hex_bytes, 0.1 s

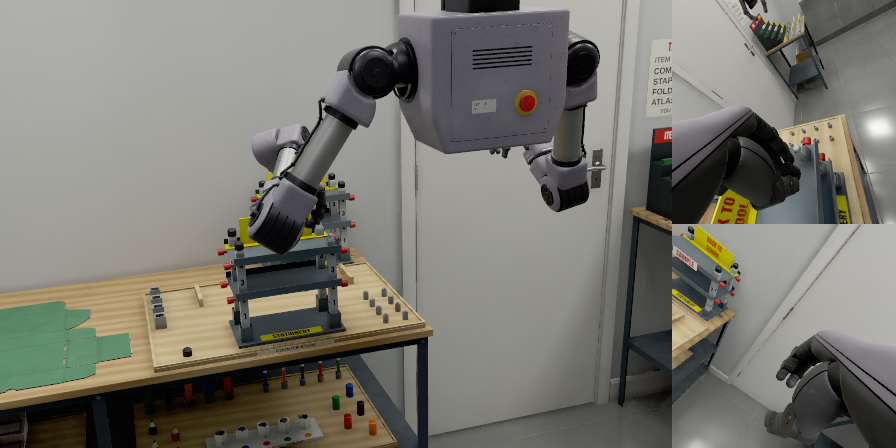R 433 488 2105, -1 100 0, -29 0 96, 38, tips 15 20 124, 23 73 125, 5 73 126, -11 40 66, -27 38 59. L -83 577 1817, -1 100 -3, -72 -3 -70, 14, tips 15 -32 124, 22 -61 125, 5 -60 126, -12 -43 56, -28 -40 50. Base. Camera 1738, -1 31 95, 100 4 0

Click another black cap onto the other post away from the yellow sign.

800800800800800800995800800800800800800800800800800800800800800800800800800800800800FFF8008008008008008008008008008008008008008008007C18077DB
